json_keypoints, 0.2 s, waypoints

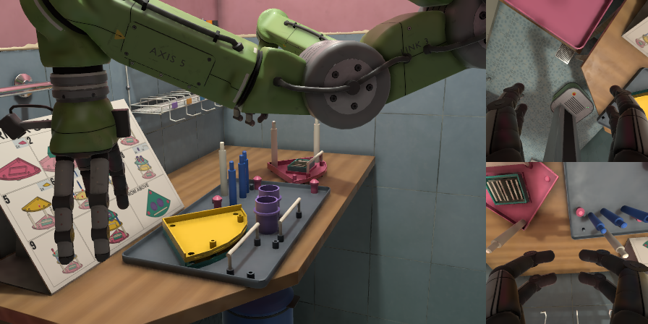R 642 -220 176, 29 5 -96, -20 98 -1, 32, tips 18 -24 131, 18 24 131, -18 24 131, -18 -23 130. L 330 451 197, 0 0 -100, 71 -70 0, 126, tips 18 74 147, 18 -74 147, -18 -74 147, -18 74 147. Base. Camera -141 731 409, 63 -73 -27, -77 -64 -4
{"right": {"points": [606.5, -226.1, 291.1, 646.7, -245.3, 176.6, 636.3, -194.1, 176.3], "thumb": [18.4, -24.0, 130.9], "index": [18.4, 24.3, 131.1], "middle": [-18.4, 24.0, 130.7], "ring": [-18.4, -23.3, 130.2]}, "left": {"points": [329.5, 451.3, 316.6, 382.0, 400.2, 196.7, 277.6, 502.3, 196.5], "thumb": [18.4, 74.0, 146.6], "index": [18.4, -74.1, 146.5], "middle": [-18.4, -74.1, 146.5], "ring": [-18.4, 74.1, 146.5]}, "base": [0.0, 0.0, 0.000]}

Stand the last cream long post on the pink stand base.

{"right": {"points": [613.5, -173.0, 289.8, 653.5, -193.0, 175.4, 643.8, -141.5, 175.0], "thumb": [18.4, -24.7, 130.1], "index": [18.4, 24.4, 131.1], "middle": [-18.4, 24.1, 130.6], "ring": [-18.4, -22.9, 130.1]}, "left": {"points": [329.6, 451.5, 316.4, 382.1, 400.2, 196.6, 277.6, 502.4, 196.2]}, "base": [0.1, 0.1, 0.000]}
